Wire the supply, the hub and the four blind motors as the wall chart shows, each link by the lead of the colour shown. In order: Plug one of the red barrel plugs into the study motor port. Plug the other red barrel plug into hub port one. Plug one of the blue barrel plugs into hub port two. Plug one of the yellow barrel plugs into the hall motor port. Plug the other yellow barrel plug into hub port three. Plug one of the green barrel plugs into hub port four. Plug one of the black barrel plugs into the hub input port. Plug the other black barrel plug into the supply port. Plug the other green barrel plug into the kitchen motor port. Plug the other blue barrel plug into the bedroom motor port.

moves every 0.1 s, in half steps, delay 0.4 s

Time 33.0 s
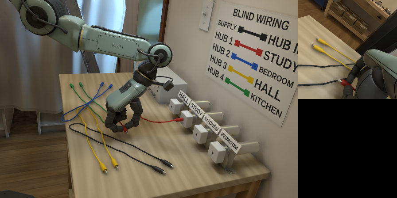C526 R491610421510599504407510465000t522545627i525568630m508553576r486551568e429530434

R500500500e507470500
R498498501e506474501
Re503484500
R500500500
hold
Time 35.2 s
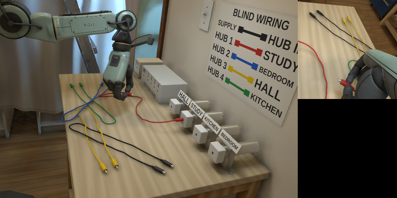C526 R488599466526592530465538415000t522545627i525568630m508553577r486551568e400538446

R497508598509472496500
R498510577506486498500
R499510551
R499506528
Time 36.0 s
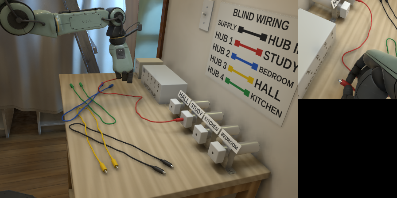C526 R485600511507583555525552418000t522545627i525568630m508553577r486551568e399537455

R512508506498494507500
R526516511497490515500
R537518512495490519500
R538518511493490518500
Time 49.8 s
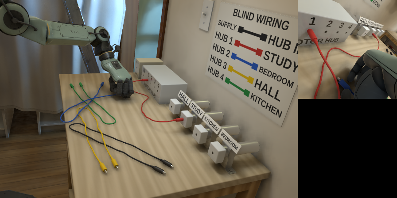C526 R480618496501600500576500435009t522536629i523577630m508552589r486549579e393539456

R498504504501518502500
R497504502498512501500
R498504501i500500501
hold
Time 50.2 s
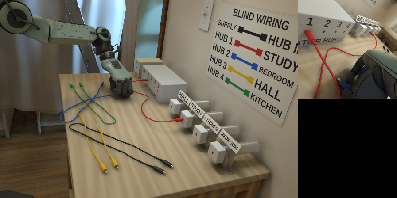C526 R480618497501600500571500429009t522536629i524576630m508552589r486549579e394538458

hold
Rt500502500i500497501
Rt500504500i500496501
Ri500495501
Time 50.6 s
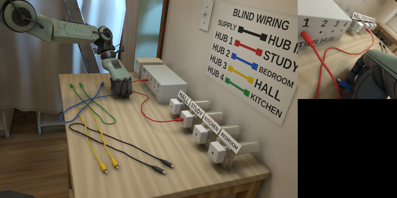C526 R480618497501600500566499424009t522536629i524576630m508552589r486549579e397537460

Rt500503500i500495500
Ri500495500
Rt500502500i500495501
Rt500503500i500499501
Rt501506497i501495497m500500499r500500499
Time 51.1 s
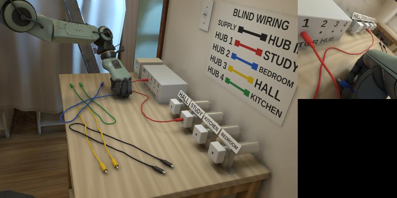C526 R480617497501600500566499424004t522539629i524573630m508552589r486549579e397536460

Rt502514492i502488492m500500496r500500496
Rt503519488i504482488
R500500500501500502500i504483490m500500496r500500496
R499494498502500503500t503518491i504481490m500500496r500500497
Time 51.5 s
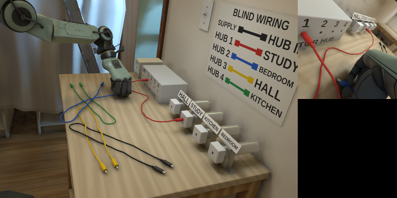C526 R480617497500600500566500424000t522541629i524568631m508552589r486549579e397536460

R499484498505500504500m500500496r500501497
R500472500508500507500i504482488m500500496r500501497
R502466499509500508500m500500496r500501497
R502468499508500507500
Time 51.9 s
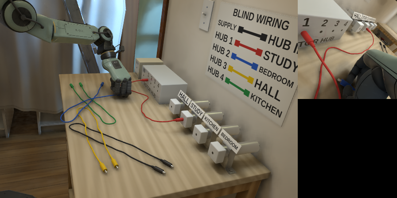C526 R480618497500600500566500424000t522544626i525567629m508552585r486549575e397537460

R500480500506500505500m500501497r500501497
R500492500
hold
hold
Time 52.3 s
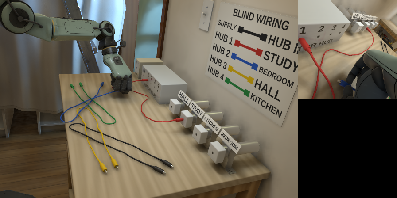C526 R479612497495600505565507425000t521544627i525567630m508552579r486550571e396537458

R504488502502502503500
R511476504508506507500
R519464505518516511500
R529458508528526514500
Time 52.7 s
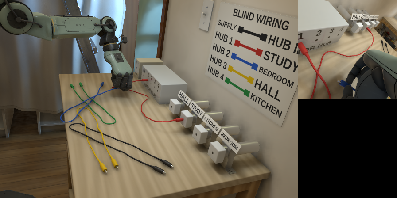C526 R479610497493599508565511425000t521544627i525567630m508553576r486551568e396538457

R536466511535540513500
R538482514538550514500
R541498514532546513500
R544508514524534512500
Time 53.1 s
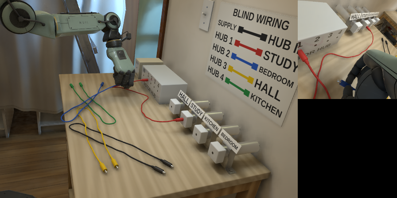C526 R481605498489598516560519422000t521544627i525567630m508553576r486551568e399537457

R545520516513518510500
R542528516503502510500
R534526512499496508500
R524518509499496506500
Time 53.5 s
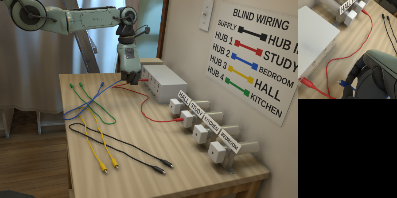C526 R490600503490589545529546416000t521544627i525567630m508553576r486551568e408533457

R512508503500498503500
hold
hold
R500500500t504518491i504481487m500501499r500501499
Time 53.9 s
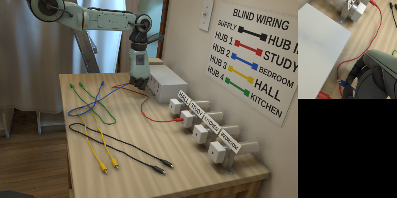C526 R499605506486585550520552417000t521544627i525567630m508553576r486551568e421525462

hold
R501500502
hold
R504498502
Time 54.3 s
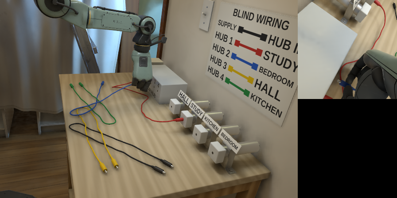C526 R500606507484585550520552417000t521544627i525567630m508553576r486551568e424523463

R511498504
R515498506498502501500
R515500506
R515498506
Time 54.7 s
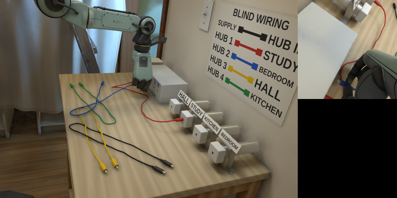C526 R500607507484585550520552417000t521544627i525567630m508554576r486552567e424523463

R512498506
R513496508
R517494509
R522494513t505517492i504481486
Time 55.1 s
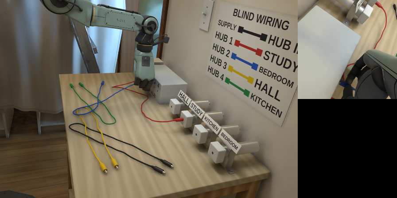C526 R503606508484585550519552417000t521544627i525567630m508554576r486552567e428519465

R525494516
R524494515
R517496509t504518490i504481488
R512496506
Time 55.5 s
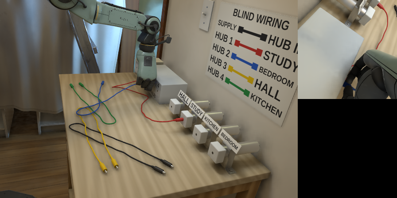C526 R505606509484586549518552416000t521544627i525567630m508554576r486552567e432516467

R505496504
R502496503
hold
hold
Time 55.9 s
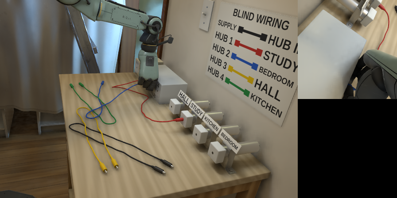C526 R506606509484586549518552416000t520545627i525567630m508554576r486552567e434513468

hold
R504498502t504514492i503485490
Rt501506498i501494497
R502500503t499500500i499500500
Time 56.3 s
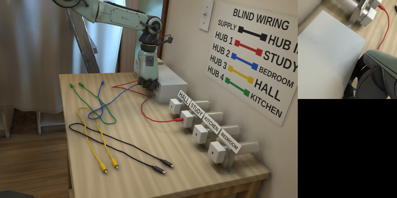C526 R506606509485586549518552416000t520545627i525567631m508554576r486552567e433515467

Rt500499500
R501502502i500500499
R500500500t501499500i500500499
R499496498t501498500i500502500
R499490496t501493500i499507500m500499503r500499503
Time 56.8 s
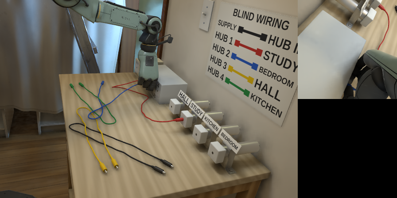C526 R506606509485586550519552416000t519544628i524568631m508554576r486552567e433515467

R490484490500502497500t502492501i499509500m500499507r500499506
R479478483501504494500t502496501i500506500m500500507r500499506
R469478476502506493500i500501500m500500507r500499507
R461480469501510492500m500500506r500499506
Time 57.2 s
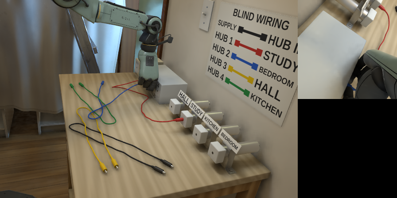C526 R507606509485586550519552417001t520542628i524570631m508554576r486552567e432515467

R458484461501512492500m500499505r500498505
R463488438500520493500m500499503
R469492410496532495500m500500502
R474498394495538496500
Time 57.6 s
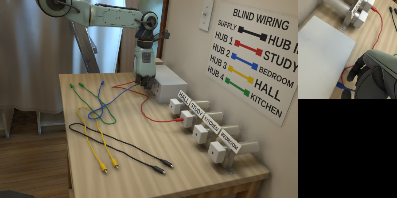C526 R503601506489586550518552416011t522536629i524578631m508553584r486550574e424524462

R478500386493540498500
R480500382492540499500
R480502382492540499500
R482502381490542500500
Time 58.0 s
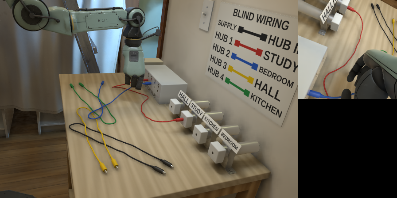C526 R496598492503587550507550414010t522536629i524577631m508552589r486548579e409534453

R483500382491542502500
R483500382491542502500
R480502382491542502500
R482502383491542502500
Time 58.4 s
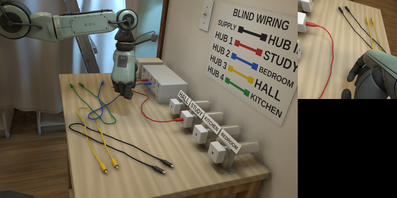C526 R492598466519589543482546413010t522536628i524577631m508553589r486548579e401538444

R483500382490542503500
R483500382490542503500
R484500384490540503500
R485504391489538506500
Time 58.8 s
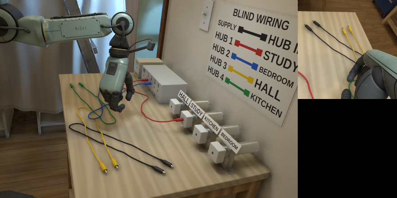C526 R488598440529591530455541421010t522536628i524577631m508553589r486548579e397540438

R489512403489534508500
R492528430487526512500
R497540460487516515500
R498540481488506514500
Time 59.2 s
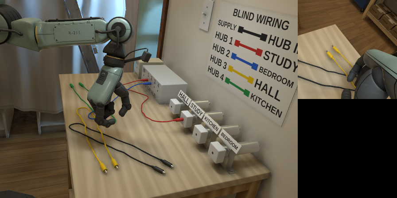C526 R485598413535593515432536436010t522536628i524577631m508553589r486548579e398540433

R499528496492502509500
R500514500
R500504500498500501500
R500500500
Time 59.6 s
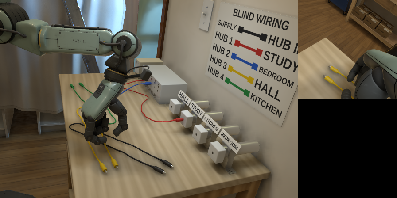C526 R483604397528596501418524448010t522536628i524577631m508553589r486548579e405537429

hold
hold
R506504491504500505500
R513508480507500510500
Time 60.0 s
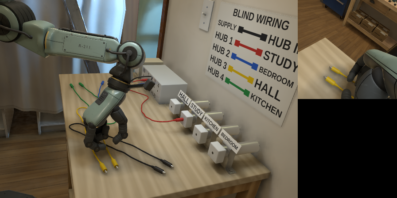C526 R483609396524597497417519448010t522536628i524577631m508553589r486548579e408536429

R519514473510500513500
R523520470511500517500
R519520475508500517500
R512520486501500514500
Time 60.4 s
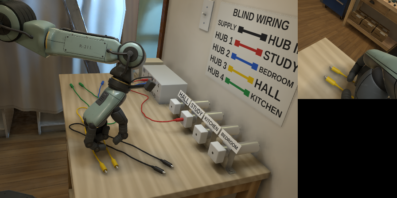C526 R483609396522597498416518448010t522536628i524577631m508553589r486548579e410535429

R509516498497500510500
R512506506496500505500
R517506509
R521506511
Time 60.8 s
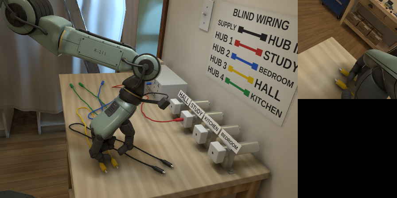C526 R487613390511599505415512449010t522536628i524577631m508553589r486548579e424527423

R517506509
R508510504
R500512500502500499500
R493510498
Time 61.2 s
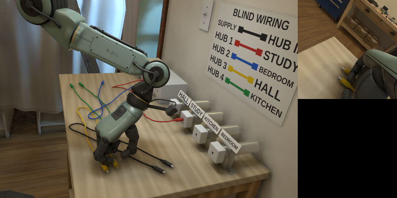C526 R489615390505600503414506449010t522536628i523577630m508553589r486548579e434520423

R495506496
hold
hold
Rt500501500i499501501
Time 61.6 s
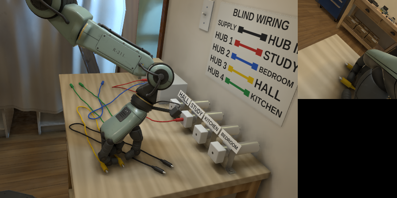C526 R491617392505600503414506449010t522536628i524576630m508553589r486548579e438516423

Rt500504500i500497501
Rt500504500
Rt500504500i500497501
Ri500496501
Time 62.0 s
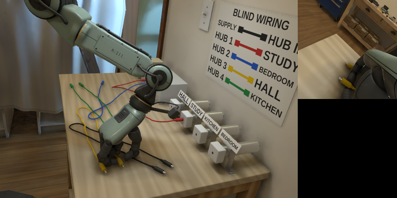C526 R491617391506600503414507449009t522536629i524575629m508553589r486548579e438517422

Rt500503500
Rt500503500i500496501
Rt500504500i500496501
Rt501505497i501495498m500500499r500500499
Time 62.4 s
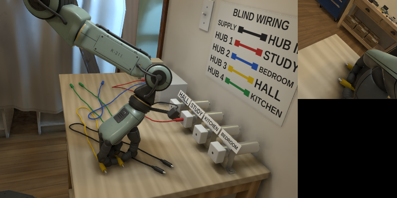C526 R490617391506600503414506449003t522540629i524572630m508553589r486548579e438517422

Rt502513492i502489493m500500496r500500497
Rt503519488i504482489r500500496
R504500502502500499500i504483489m500500496r500500496
R503492500502500496500t503518490i504481489m500500496r500500497
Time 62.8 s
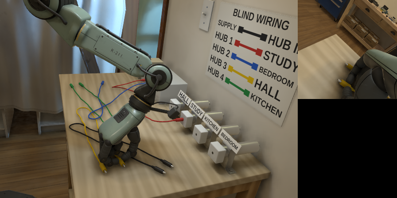C526 R490617391506600503414506449000t522543629i524569630m508553589r486548579e438517422

R500480500505500494500m500500496r500501497
R497472500506500491500m500500496r500501497
R497470500506500491500
R497472500506500491500m500500496r500501497
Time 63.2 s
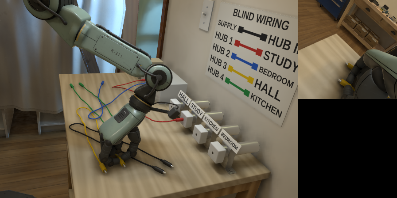C526 R491617391506600504414507449000t523545627i525568629m508553584r486548575e437517422

R500480500
R500492500502500499500m500501497r500501497
hold
Rr500502498
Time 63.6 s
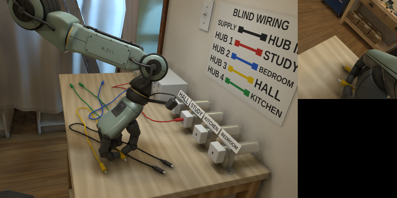C526 R491611391513599508415515450000t523545627i525568630m508553580r486549571e428525423

R500500500
R501494504500498497500
R504484512502496493500
R507474530506490491500
R511464547508482487500
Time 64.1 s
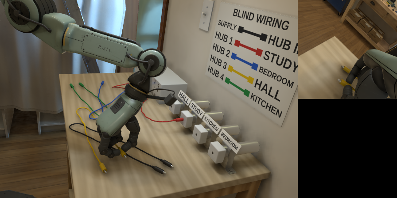C526 R491609391514599509415517450000t523545627i525568630m508554576r486551568e425527423

R520466565505466486500
R526476583500450490500
R531486594496440495500
R534494600495434494500t502518491i504481487
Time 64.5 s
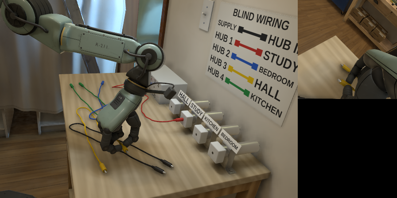C526 R492606395518598512418522447000t523545627i525568630m508554576r486552567e421529425

R535498602495430494500
R532498601497430492500
R534496600498430491500
R534496600498430491500
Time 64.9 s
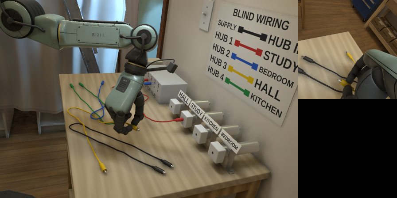C526 R498600412520596519443527423000t523545627i525568630m508554576r486552567e415533432

R537502592498438494500
R541512577499450498500
R544522554500466503500
R545528533499482508500
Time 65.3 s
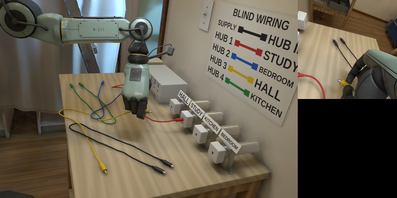C526 R505599435513596525492526404000t522545627i525568630m508554576r486552567e410535440

R539528518497492510500
R527520509498498507500
R516512505501500504500
R507502502501500502500
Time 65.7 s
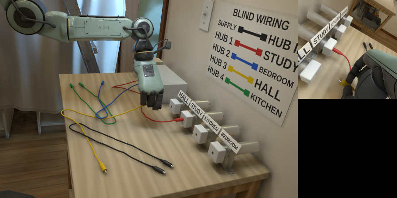C526 R513602452503597526529524408000t522545627i525568630m508554576r486552567e415533445

hold
R499500498
hold
R503500500
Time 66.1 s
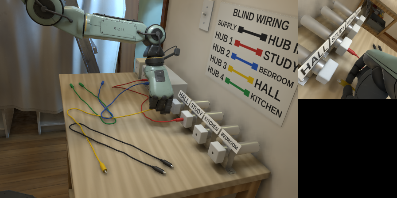C526 R519607455496597525532525408000t522545627i525568630m508554576r486552567e426526448

R508500501498504501500
R512498503498506501500
R516496505
R515498506500502500500
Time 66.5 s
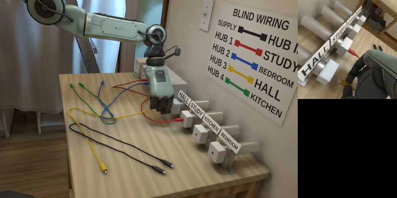C526 R519607455496597525532525408000t522545627i525568630m508554576r486552567e426525448

R513498508500502500500
R512500509t503517492i504480486
R516496511
R520496513
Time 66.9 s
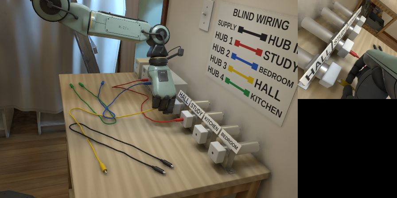C526 R522607456496597524529525407000t522545627i525568630m508554576r486552567e430523449

R522496516
R524496515
R519498508
R512498506t504518489i504481488
